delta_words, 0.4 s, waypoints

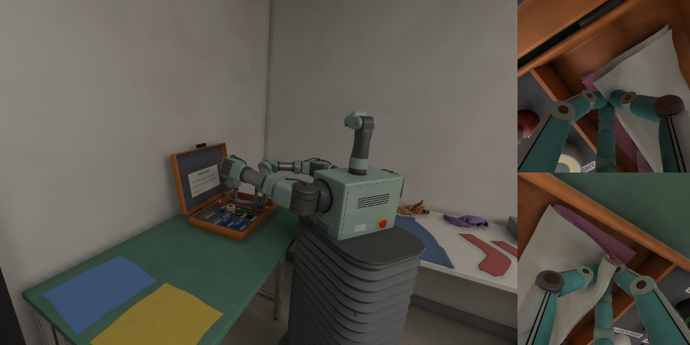R 33 571 1261, -9 99 -5, -43 -9 -90, 0, tips 0 -12 147, 5 2 149, -5 3 149. L -141 563 1329, -5 98 17, 44 -13 89, 2, tips 0 16 144, 6 0 147, -5 1 146. Base. Camera 622, 1 28 96, 100 -4 0

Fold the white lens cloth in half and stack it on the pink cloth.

R right 0 tipaway 0 open 29t500489500i515509497m485509497 L right 0 open 18t500501503i510490499m488488500 B500500500
